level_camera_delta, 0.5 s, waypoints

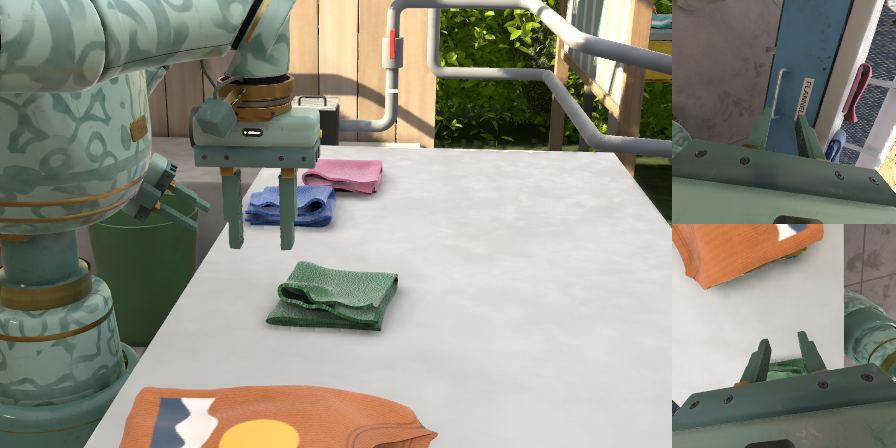R -71 295 818, 1 100 0, -99 1 10, 39. L -250 517 1538, 82 56 12, 57 -82 -6, 33. Base. Camera 1269, 0 33 94, 100 0 0

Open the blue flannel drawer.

R500500500 L533545508500500500497 B500500500
